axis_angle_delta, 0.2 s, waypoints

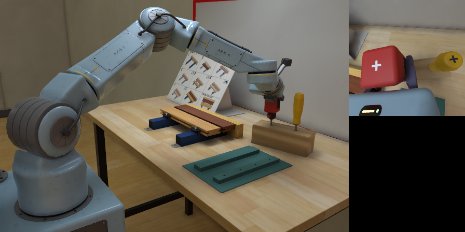R 799 -13 170, 80 24 -56, 31 -95 2, 42. Base. Camera -52 -665 431, 52 80 -31, 84 -55 0

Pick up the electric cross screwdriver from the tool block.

position: -0.1 0.0 0.0; rotation: -0.37 0.92 -0.13 0.5; gripper: 3.2
base: 0.0 0.0 0.0
